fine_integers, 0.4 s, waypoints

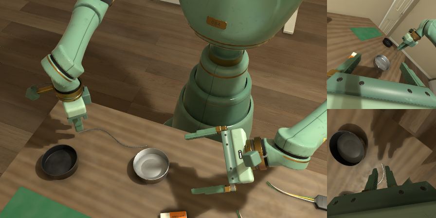R 539 -212 850, 4 -3 -100, -58 -81 1, 22. L 527 132 922, 44 -82 -37, -75 -56 36, 110. Camera 871 253 1560, -54 -32 -78, -51 86 0
53889,-21196,85036,29713,-9531,707,2166,52667,13174,92194,19887,-7053,10622,11000

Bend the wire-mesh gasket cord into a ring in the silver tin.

53189,-21109,80907,29609,-9872,797,1766,52651,13171,92190,19884,-7059,10633,11000
